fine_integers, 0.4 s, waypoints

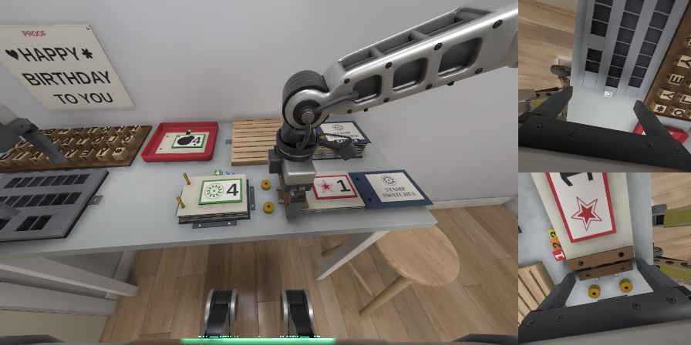R 346 -63 22, -1 0 -100, -100 -7 1, 110. L 313 405 100, 0 0 -100, 100 7 0, 110. Base. Head 0 49. Camera 118 0 342, 66 0 -75, 0 -100 0
34615,-6253,2181,22982,-21383,-111,10999,31316,40459,9955,-21402,-22991,-11,10968,0,0,0,-12,8484

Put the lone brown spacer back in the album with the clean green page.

34615,-6253,2181,22986,-21384,-108,9199,31313,40461,9947,-21401,-22990,-9,10968,-1,-4,-2,-39,8472
